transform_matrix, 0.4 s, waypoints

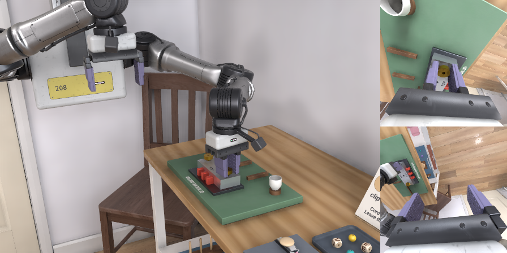R 591 25 324, 0 0 -100, 0 -100 0, 94. L 622 275 73, 0 0 -100, 18 -98 0, 24. Camera 1488 -138 527, -89 33 -33, 36 93 -5
right matrix: 1.000 0.000 0.000 0.591 0.000 -1.000 0.000 0.025 0.000 0.000 -1.000 0.324; gripper: 0.094
left matrix: 0.984 0.178 -0.004 0.622 0.178 -0.984 0.001 0.275 -0.003 -0.002 -1.000 0.073; gripper: 0.024

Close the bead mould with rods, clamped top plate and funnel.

right matrix: 1.000 0.000 0.000 0.592 0.000 -1.000 0.000 0.024 0.000 0.000 -1.000 0.324
left matrix: 0.736 -0.677 0.001 0.624 -0.677 -0.736 0.002 0.274 -0.001 -0.002 -1.000 0.072; gripper: 0.013
